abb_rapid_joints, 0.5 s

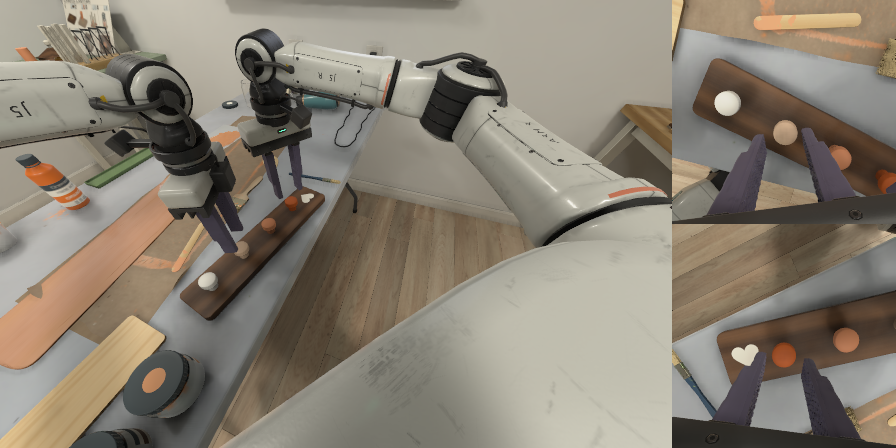R joints 93 26 -85 72 -89 96 -140, 559 -158 91, 1 0 -100, -11 99 0, 42. L joints 109 7 -107 78 -68 81 131, 478 -6 91, 0 0 -100, 90 -44 0, 42. Torso joints 211. Base. Camera 137 -40 437, 57 -34 -75, -51 -86 0
T_ROB_R: MoveAbsJ [93.5,26.0,-85.4,71.9,-89.2,96.5,-140.1], vmax, fine, tool0;
T_ROB_R: g_MoveTo 42.1;
T_ROB_L: MoveAbsJ [109.0,7.1,-106.7,78.4,-68.1,80.6,130.6], vmax, fine, tool0;
T_ROB_L: g_MoveTo 42.4;
Set_torso [210.8];
Set_base [0.0,0.0,0.0];

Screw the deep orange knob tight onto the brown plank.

T_ROB_R: MoveAbsJ [92.4,25.6,-86.0,71.6,-89.9,95.7,-140.7], vmax, fine, tool0;
T_ROB_L: MoveAbsJ [108.3,6.4,-108.0,77.9,-68.2,79.1,138.7], vmax, fine, tool0;
Set_base [-0.1,0.0,0.0];
